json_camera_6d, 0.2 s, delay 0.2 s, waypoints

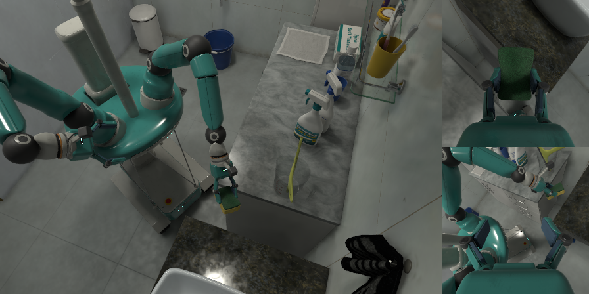R -288 -13 816, 73 -7 68, 29 93 -22, 96. L 22 181 1032, 17 96 22, -91 24 -33, 52. Camera 1044, -4 -53 -85
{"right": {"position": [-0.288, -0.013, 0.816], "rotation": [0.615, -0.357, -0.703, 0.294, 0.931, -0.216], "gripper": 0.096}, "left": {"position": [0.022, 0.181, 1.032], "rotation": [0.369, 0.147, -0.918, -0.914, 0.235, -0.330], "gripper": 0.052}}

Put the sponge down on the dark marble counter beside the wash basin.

{"right": {"position": [-0.289, -0.014, 0.816], "rotation": [0.615, -0.358, -0.703, 0.295, 0.931, -0.216], "gripper": 0.096}, "left": {"position": [-0.015, 0.248, 1.016], "rotation": [0.164, 0.274, -0.948, -0.986, 0.040, -0.159], "gripper": 0.050}}
